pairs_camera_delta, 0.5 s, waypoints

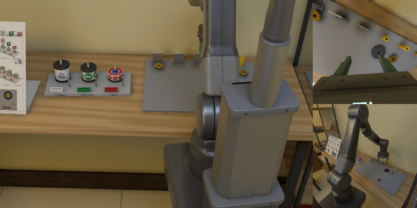R 200 -180 1630, -2 78 62, 88 -28 37, 74. Base. Camera 975, 1 -78 -62

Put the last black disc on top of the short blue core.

position x=+57 y=+42 z=+39 rotation rx=+0.0 ry=-1.2 rz=-1.5 | base forward=+0 left=+0 turn_left=+0.0
